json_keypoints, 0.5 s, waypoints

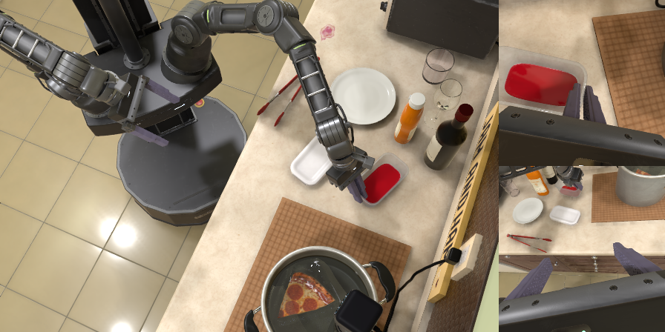R 397 13 306, 38 55 -74, 82 -58 0, 110. L 716 405 57, 45 15 -88, 31 -95 -1, 8. Camera 1089 29 1491, -38 9 -92, 42 91 -8
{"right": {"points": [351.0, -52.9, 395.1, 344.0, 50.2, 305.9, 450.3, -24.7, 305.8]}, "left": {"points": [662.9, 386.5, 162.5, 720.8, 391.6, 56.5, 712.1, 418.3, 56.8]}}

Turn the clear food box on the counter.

{"right": {"points": [350.5, -52.2, 395.4, 343.6, 50.8, 306.1, 449.8, -24.1, 306.1]}, "left": {"points": [642.2, 407.5, 162.3, 698.9, 395.5, 56.5, 698.7, 420.8, 56.5]}}
